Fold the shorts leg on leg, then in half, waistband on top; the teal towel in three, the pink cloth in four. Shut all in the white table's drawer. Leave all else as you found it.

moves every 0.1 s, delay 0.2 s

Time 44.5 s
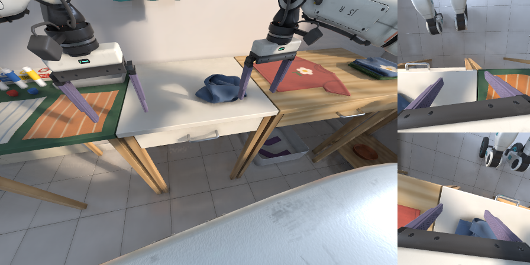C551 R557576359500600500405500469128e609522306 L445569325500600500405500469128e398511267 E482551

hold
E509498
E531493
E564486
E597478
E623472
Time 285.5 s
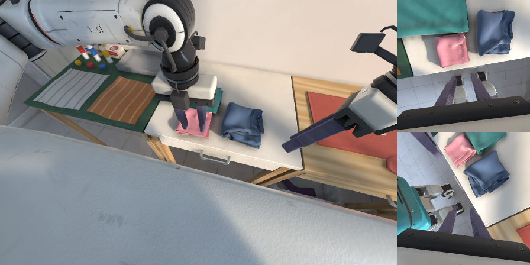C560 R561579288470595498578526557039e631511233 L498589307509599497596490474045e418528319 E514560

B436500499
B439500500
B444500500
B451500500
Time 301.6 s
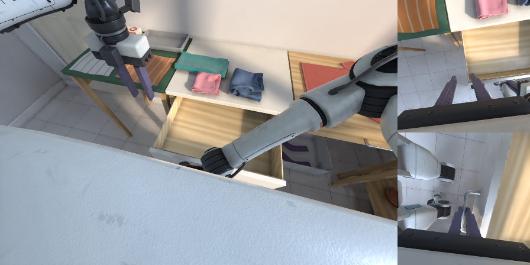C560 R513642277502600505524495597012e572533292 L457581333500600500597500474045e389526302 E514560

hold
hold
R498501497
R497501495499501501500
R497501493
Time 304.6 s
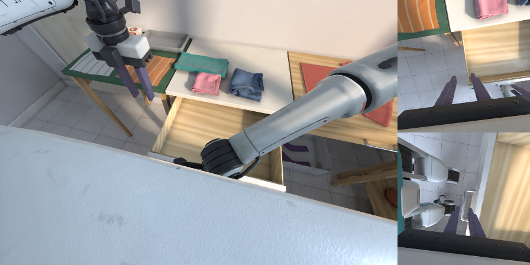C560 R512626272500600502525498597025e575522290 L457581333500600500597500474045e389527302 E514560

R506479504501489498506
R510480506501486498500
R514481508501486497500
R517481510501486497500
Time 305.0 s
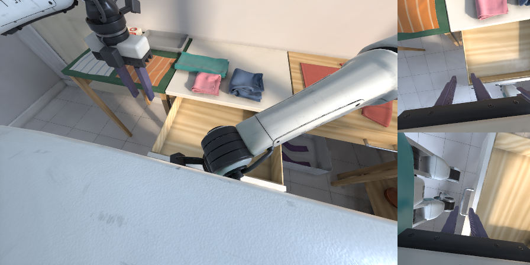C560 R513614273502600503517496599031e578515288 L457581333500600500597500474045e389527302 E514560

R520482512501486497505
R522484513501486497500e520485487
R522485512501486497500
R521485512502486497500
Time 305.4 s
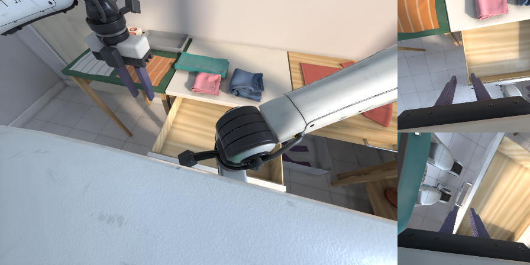C560 R521605278505600506495494600036e586508284 L457581333500600500597500474045e389527302 E514560

R520486511502486496505
R519488510501485496500
R517488510501485497503
R517488510502486497500
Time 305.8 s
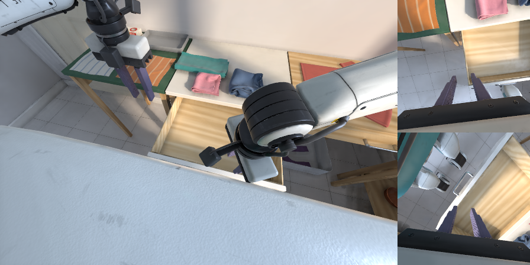C560 R529600282507599509476493597041e594504278 L457582333500600500597500474045e389527302 E514560

R517488509502486497503
R516489509501485497500
R516489510501485497503
R517489510502486497500
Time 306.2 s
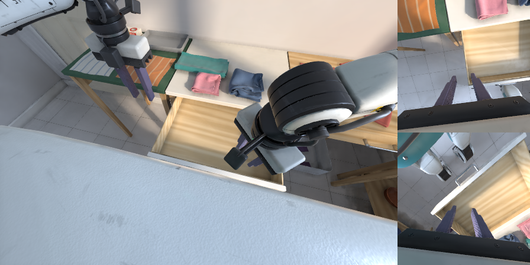C560 R538594287509599514452492587047e602502272 L457582333500600500597500474045e389527302 E514560

R517490509502486497503
R516490509501486496500
R516490509501485496503
R516491509502485497500e514498483
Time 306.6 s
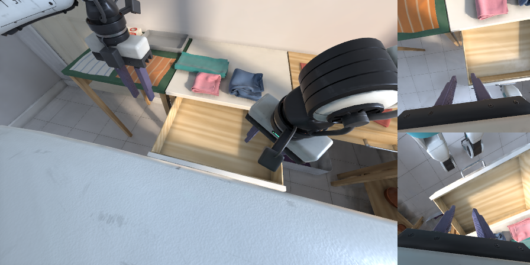C560 R545589291509598518434493574053e609501266 L457582333500600500597500474045e389527302 E514560

R517492508502486497500
R517492509502486497500
R516493509501486497505
R516494509501485497500
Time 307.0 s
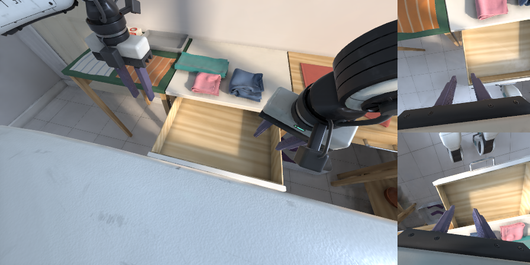C560 R552585295510597522418495557056e615501259 L457582333500600500597500474045e389527302 E514560

R516494508502485497503
R516495508502486497500
R515496508501487497500
R509498505500492498500
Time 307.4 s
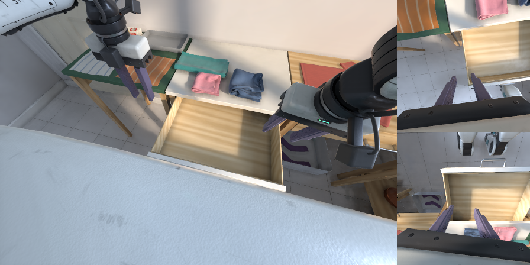C560 R559582299508596527407497537064e622504251 L457582333500600500597500474045e389527302 E514560

R503499501500497499500
R500500500
hold
hold
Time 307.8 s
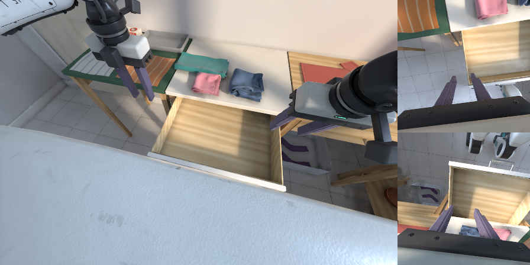C560 R563581301507596528403500525064e624506247 L457582333500600500597500474045e389527302 E514560

B501500500
B502500500
hold
hold
B501500500
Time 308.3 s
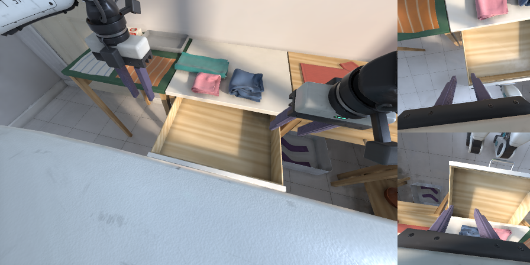C560 R563581301507596528403500525064e624506247 L457582333500600500597500474045e389527302 E514560

B502500500
B504500500
B505500500
B505500500
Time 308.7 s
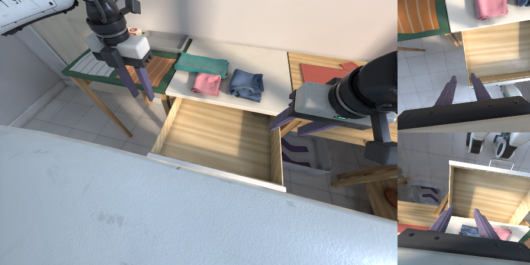C560 R563581301507596528403500525064e624506247 L457582333500600500597500474045e389527302 E514560

B506500500
B507500500
B508500500
B508500500
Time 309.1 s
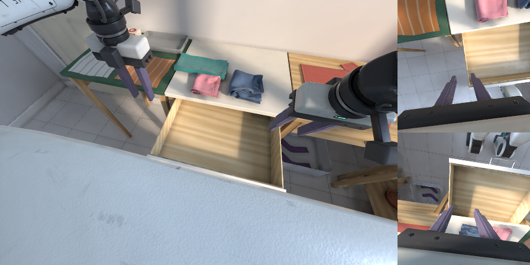C560 R563581301507596528403500525064e624506247 L457582333500600500597500474045e389527302 E514560

B509500500
B510500500
B510500500
B510500500
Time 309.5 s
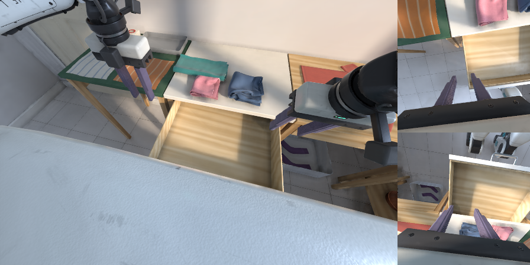C560 R563581301507596528403500525064e624506247 L457582333500600500597500474045e389527302 E514560

B510500500
B511500500
B511500500
B511500500
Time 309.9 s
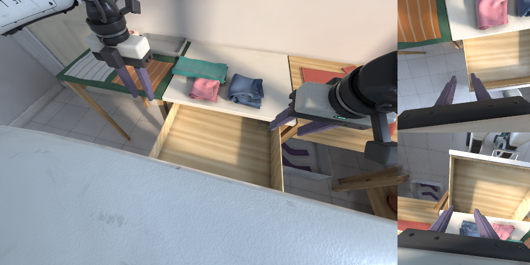C560 R563581301507596528403500525064e624506247 L457582333500600500597500474045e389527302 E514560

B510500500
B510500500
B509500500
B509500500
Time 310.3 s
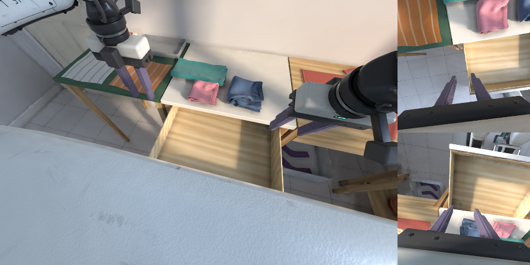C560 R563581301507596528403500525064e624506247 L457582333500600500597500474045e389527302 E514560

B509500500
B508500500
B507500500
B506500500
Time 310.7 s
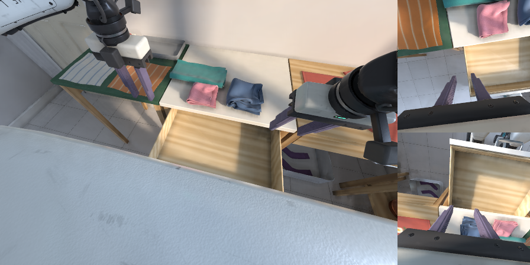C560 R563581301507596528403500525064e624506247 L457582333500600500597500474045e389527302 E514560

B505500500
B504500500
B504500500
hold
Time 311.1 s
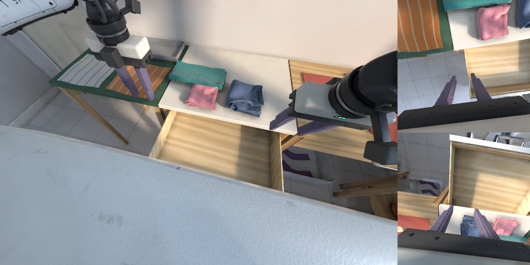C560 R563581301507596528403500525064e624506247 L457582333500600500597500474045e389527302 E514560

B502500500
hold
hold
B501500500
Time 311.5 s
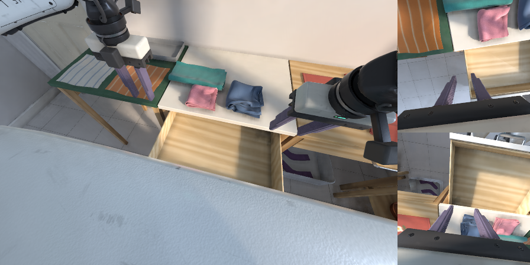C560 R563581301507596528403500525064e624506247 L457582333500600500597500474045e389527302 E514560

B502500500
B503500500
B504500500
B504500500
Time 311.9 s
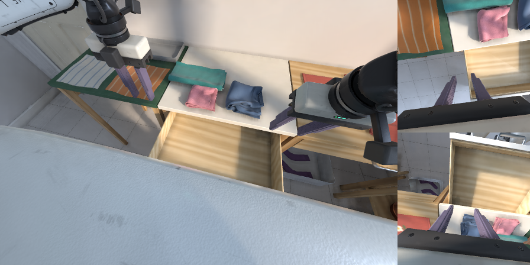C560 R563581301507596528403500525064e624506247 L457582333500600500597500474045e389527302 E514560

B504500500
B505500500
B505500500
B505500499
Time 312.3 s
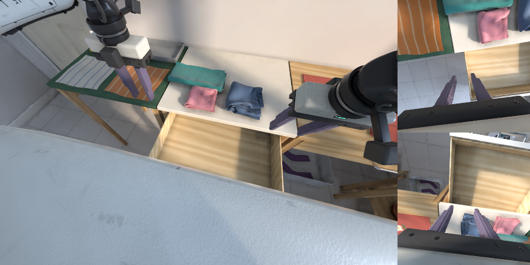C560 R563581301507596528403500525064e624506247 L457582333500600500597500474045e389527302 E514560

B505500499
B505500500
B504500501
B503500500
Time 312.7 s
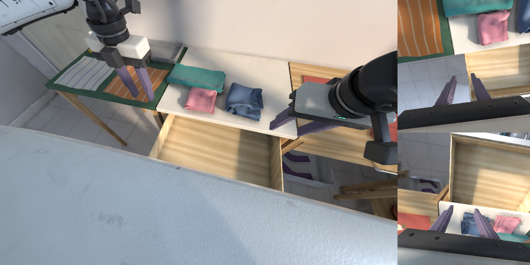C560 R563581301507596528403500525064e624506247 L457582333500600500597500474045e389527302 E514560

B503500500
hold
B502500500
hold
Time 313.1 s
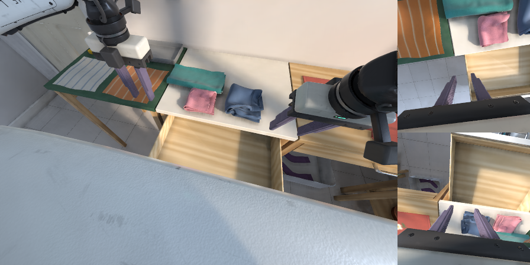C560 R563581301507596528403500525064e624506247 L457582333500600500597500474045e389527302 E514560

hold
hold
hold
L514504511500500499500
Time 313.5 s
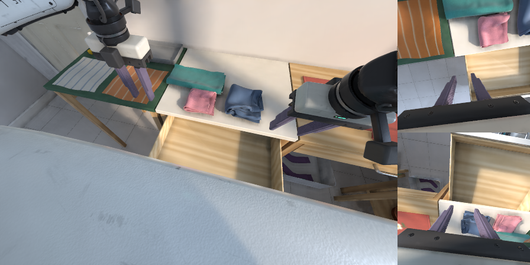C560 R563581301507596528403500525064e624506247 L457582333500600500597500474045e389527302 E514560

L529509522499500498500
L533512525499500498500
L531512524500500497503
L528512522500500497500
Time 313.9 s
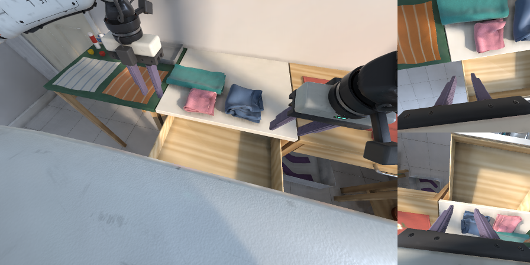C560 R563581301507596528403500525064e624506247 L465584339502600499597498474045e394528307 E514560

L527513521500500497500
L525513520500500497500
L523514519500500497504
L520514517500500497500
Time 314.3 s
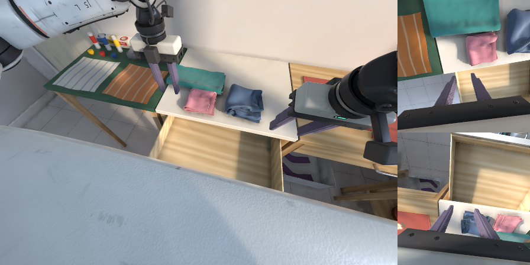C560 R563581301507596528403500525064e624506247 L477589348506600498596494474047e406530314 E514560

L518515515500499497500
L516515514500500497500
L514515513500500497500
L511517512
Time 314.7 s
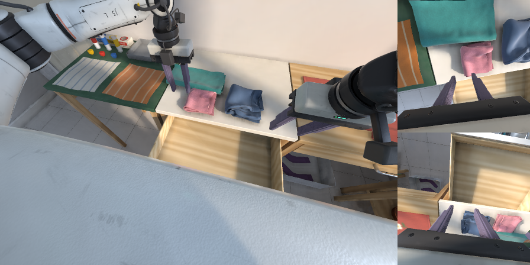C560 R563581301507596528403500525064e624506247 L486596355510599497596490475049e414533318 E514560

L509518512
L508519511501500500500
L507520510
L506519507
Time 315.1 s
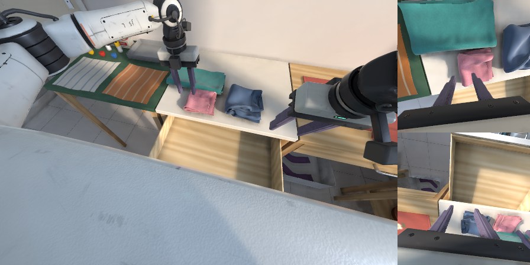C560 R563581301507596528403500525064e624506247 L490604361512599496596488475049e420537320 E514560

L504517504
L502514502
L501513501
L500511500
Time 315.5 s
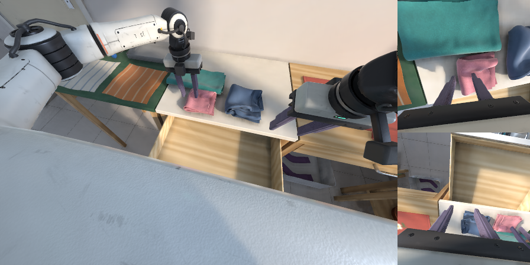C560 R563581301507596528403500525064e624506247 L493611363511599497596488475049e424540321 E514560

L500510500
L500508500
L501507500
hold
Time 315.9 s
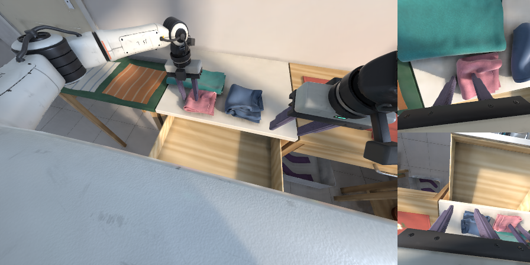C560 R563581301507596528403500525064e624506247 L493616363512599497596488475049e425543321 E514560

L500503499
hold
hold
L501502499500500499496
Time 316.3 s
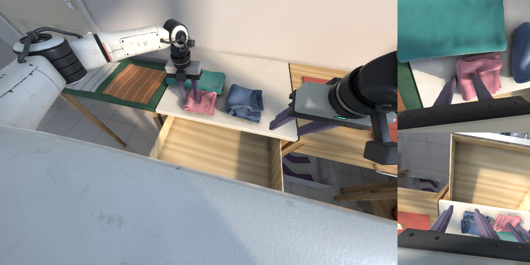C560 R563581301507596528403500525064e624506247 L493617364512599497596488475049e425543321 E514560

L502502499499500499490
L502502499499500498500
L502502499499500498484
L502502499499500498500
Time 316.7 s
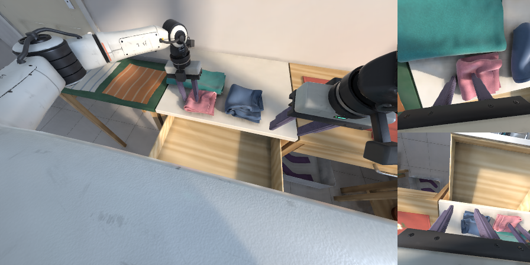C560 R563581301507596528403500525064e624506247 L493617363514599497596486475049e424544321 E514560

L500503500499500499493
L500502500500500499500
L500503500500500499493
L501503499
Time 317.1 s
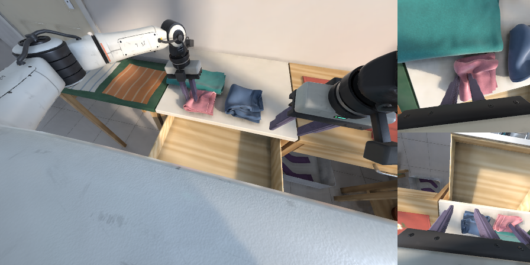C560 R563581301507596528403500525064e624506247 L494617363517598496595482475028e424544320 E514560

L501503499500500501493
L502502499500500501500
L502503499499500500492
hold
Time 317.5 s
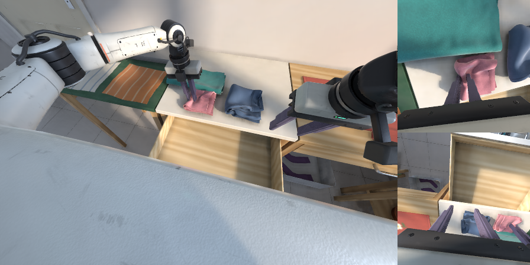C560 R563581301507596528403500525064e624506247 L495616363517598496595482475017e423544320 E514560

L501503499
hold
L500503499500500501494
L500503500500500500494
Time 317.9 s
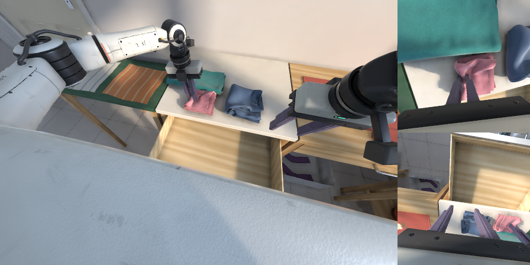C560 R563581301507596528403500525064e624506247 L495616363518598495595482475012e424544321 E514560

L500503500500500500495
L500503499500500500495
L500503499500500500495
hold
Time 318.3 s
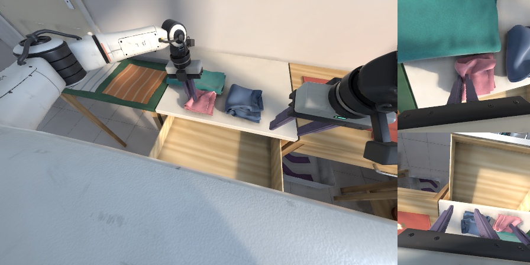C560 R563581301507596528403500525064e624506247 L496616363518598496595482475010e424544321 E514560

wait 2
L501498499
L503492498
L505487498
L506485498
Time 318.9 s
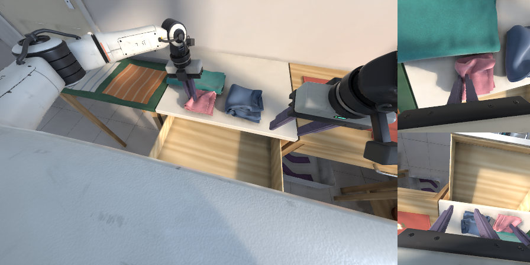C560 R563581301507596528403500525064e624506247 L496615363518598496595482475010e424544320 E514560

L506484498
L506485498
L507484498e504489502
L507483497
